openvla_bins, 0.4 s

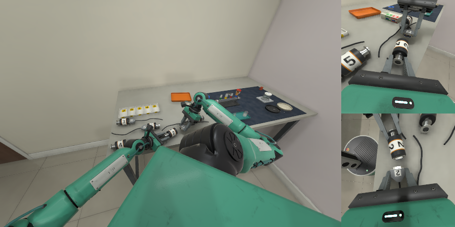R 82 85 721, -44 82 38, -48 -57 67, 39. L -32 137 687, 65 -9 76, 66 56 -50, 29. Camera 1373, 0 -76 -65

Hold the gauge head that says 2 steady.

129 79 94 129 149 146 0 126 125 131 129 121 123 1
